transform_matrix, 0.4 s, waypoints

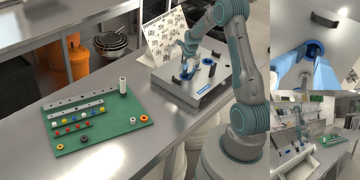R 606 -105 82, 7 1 -100, 94 33 7, 26. Base. Camera -444 703 1041, 70 -32 -64, -42 -91 1
matrix: -0.331 0.941 0.066 0.606 0.943 0.331 0.011 -0.105 -0.011 0.066 -0.998 0.082; gripper: 0.026
base: 0.000 0.000 0.000

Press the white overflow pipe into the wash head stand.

matrix: -0.332 0.941 0.065 0.611 0.943 0.332 0.010 -0.088 -0.012 0.065 -0.998 0.118; gripper: 0.046
